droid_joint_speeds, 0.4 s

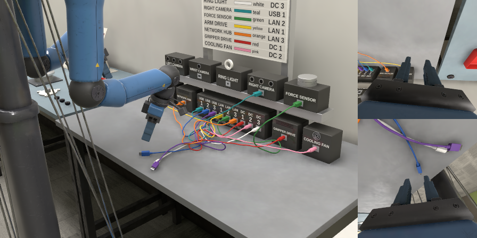R joints -8 -15 105 17 -105 -125, 267 -126 74, -30 24 -92, -69 -72 4, 34. L joints 29 -13 121 13 -93 -39, 391 328 175, 33 -8 -94, 22 97 0, 34. Torso joints 835. Base. Camera -462 -1209 654, 58 72 -38, 76 -64 -5

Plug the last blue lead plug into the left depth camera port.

[0.03, -0.05, 0.02, 0.05, -0.07, -0.29, 0.64, 0.00, 0.00, 0.00, 0.00, 0.00, 0.00, 0.64, 0.000, 0.000, 0.000, 0.000]
